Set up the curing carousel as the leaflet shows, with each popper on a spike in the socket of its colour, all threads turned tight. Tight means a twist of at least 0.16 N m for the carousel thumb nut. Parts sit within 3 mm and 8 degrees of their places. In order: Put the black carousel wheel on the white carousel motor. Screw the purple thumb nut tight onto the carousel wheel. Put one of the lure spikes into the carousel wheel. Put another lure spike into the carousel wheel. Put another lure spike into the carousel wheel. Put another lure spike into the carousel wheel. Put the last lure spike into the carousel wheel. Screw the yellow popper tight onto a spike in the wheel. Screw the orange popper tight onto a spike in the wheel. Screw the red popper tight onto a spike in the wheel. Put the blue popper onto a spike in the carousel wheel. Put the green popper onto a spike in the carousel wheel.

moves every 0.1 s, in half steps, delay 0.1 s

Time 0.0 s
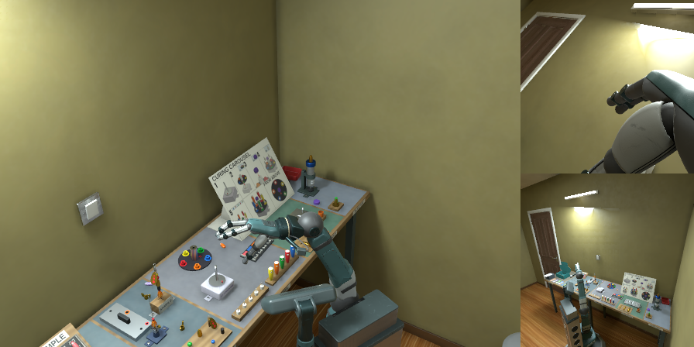C531 R473729529420554473445416494096t515488623i521606624m504606625e557809556

hold
Rm500498500
Ri498500500m500481499
Ri496500500m500456485
Ri495500500m501445462
Rm502459456
Ri498500500m502482469
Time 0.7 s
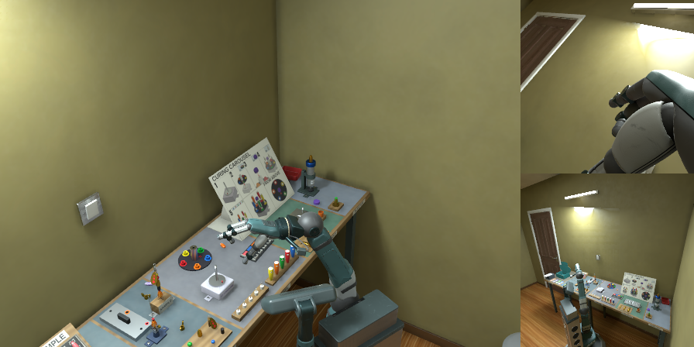C531 R473729529420554473445416494076t515488623i517605624m505553599e557809556

Rm501496487
Rm500499494
Rm500500495
R500498500
R500492500e500492500
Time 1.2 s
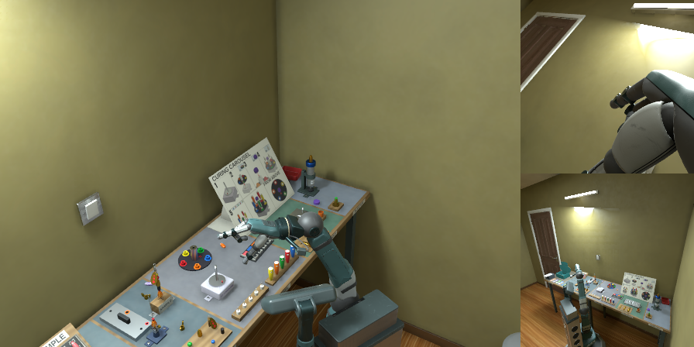C531 R473729529420554473445416494072t515488623i516605624m506544575e557809556

R500484500e502484501
R500476500e504476501
R500470500e502468501
R500462500e500462500
R500456500e494458498
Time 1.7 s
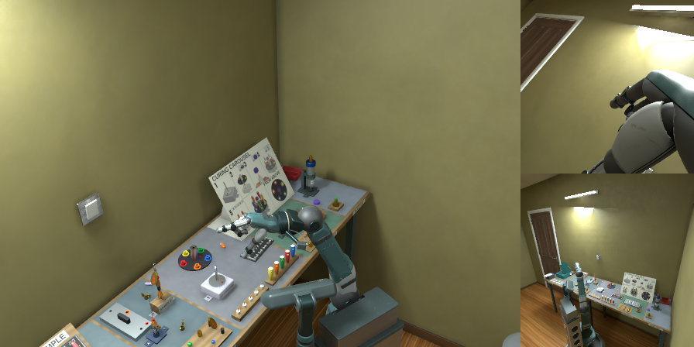C531 R473723529420554473445416494072t515488623i516605624m506544574e557804556

R500450500e483456495
R500452500e485458496
R500456500e492458498
R500458500e498460499
R500460500e500460500
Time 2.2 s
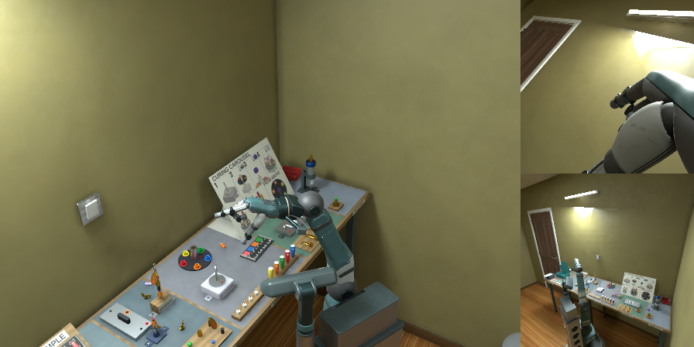C531 R473710529420554473445416494072t515488623i516605624m506544574e554793555

R500462500e504460501
R500460500e504460501
R500458500e500458500
R500458500e502460501
R500458500e500458500
